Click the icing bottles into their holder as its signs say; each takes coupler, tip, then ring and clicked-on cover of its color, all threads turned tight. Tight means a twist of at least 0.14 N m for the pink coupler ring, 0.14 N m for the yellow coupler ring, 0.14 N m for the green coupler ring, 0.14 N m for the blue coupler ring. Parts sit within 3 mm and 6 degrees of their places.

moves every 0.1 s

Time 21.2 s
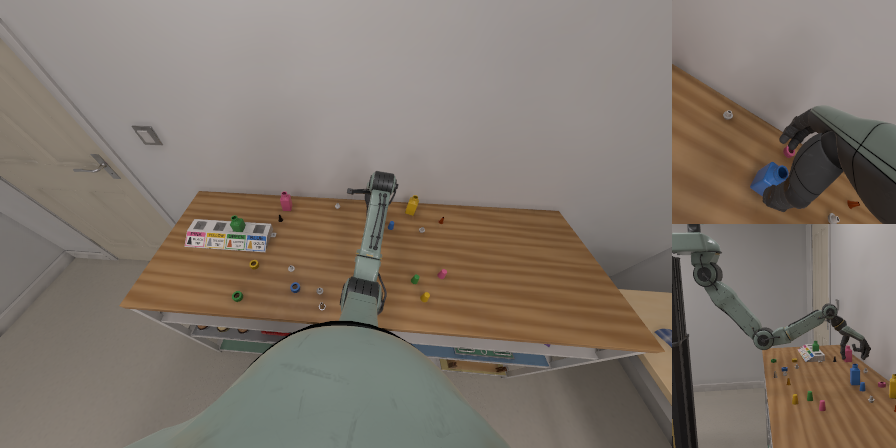C550 R535665414499600500516500599076t520508649i531603650m508603650r487549580e517639306 E505550

R515507501
R509505500
R504503500
hold
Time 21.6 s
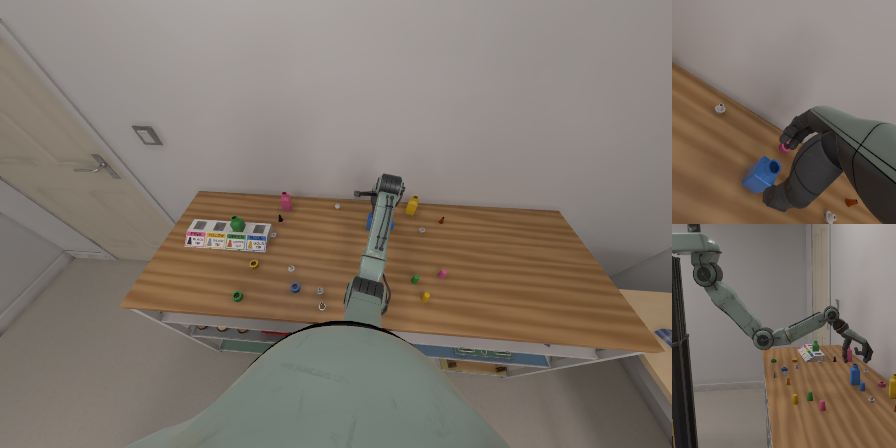C550 R540667414499600500516500599076t520508649i531603650m508603650r487549580e519638306 E505550

hold
hold
hold
R499504500t500503500i500497500m500497500
R499508500t500507500i500494500m500494500
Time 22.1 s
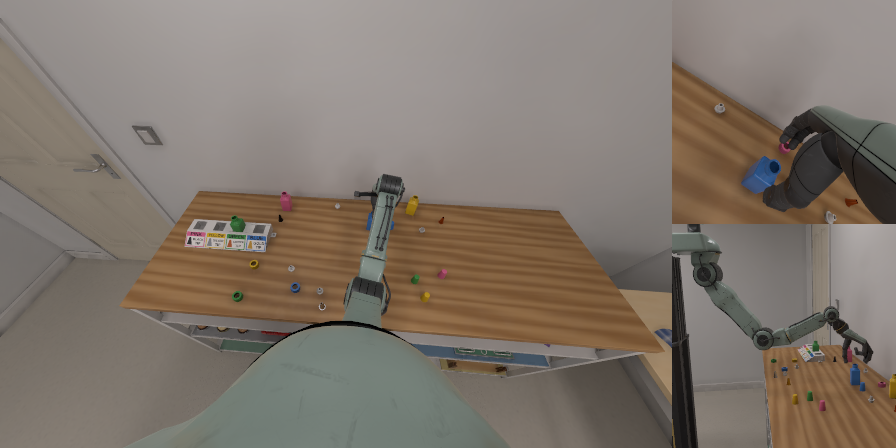C550 R540668415500600500516500599075t520509649i531603650m508603650r487549580e519639305 E505550

R499515500500501500500t500510500i500491500m500491500
R500520501500502500500t500511500i500490500m500490500
R500523500500502500500t500511500i500489500m500489500
R499522500t500510500i500489500m500489500
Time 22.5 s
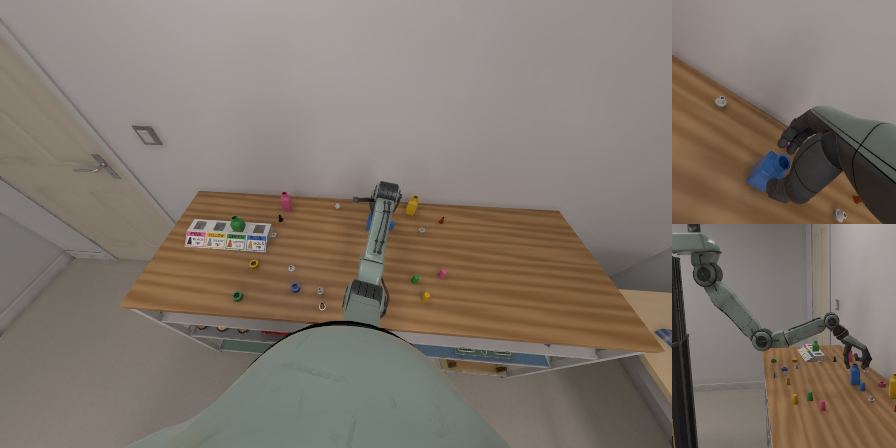C550 R540676415500600500518500598049t520522649i531590650m508590650r487549580e518640304 E505550

R499518500t500509500i500489500m500489500
R500511500t500496500i500489500m500490500
Rt500504499i500499499m500500499
Rt501518496i499496498m500497498r500500497
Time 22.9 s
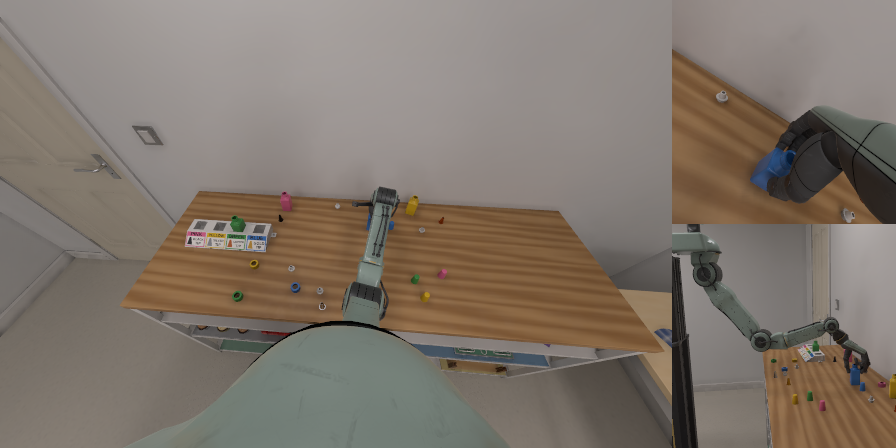C550 R540681415500600500519500598040t519522649i531581650m508581650r487549580e518641303 E505550

Rt503530493i498493497m500494497r500500496
Rt503529493i498490498m500491497
Rt503528493i499486497m499488496r500500497
Rm499487496r500500497
